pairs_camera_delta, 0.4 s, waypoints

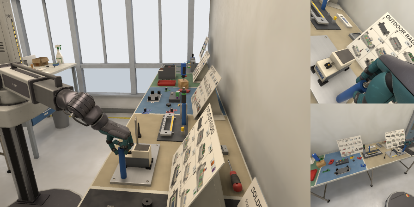R -126 176 861, 5 94 34, 98 -12 18, 16, tips 15 30 122, 23 60 122, 6 62 123, -8 28 64, -17 31 57. Base. Camera 587, -3 -94 -34

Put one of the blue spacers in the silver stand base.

position x=+0 y=+4 z=+2 rotation rx=-0.1 ry=+0.0 rz=+0.0 grip=+1 thumb thumb_x=+0 thumb_y=-1 thumb_z=+0 index index_x=+0 index_y=+1 index_z=+0 middle middle_x=+0 middle_y=+1 middle_z=+0 ring ring_x=-1 ring_y=+0 ring_z=+0 little little_x=+1 little_y=+0 little_z=+1 | base forward=+0 left=+0 turn_left=+0.0
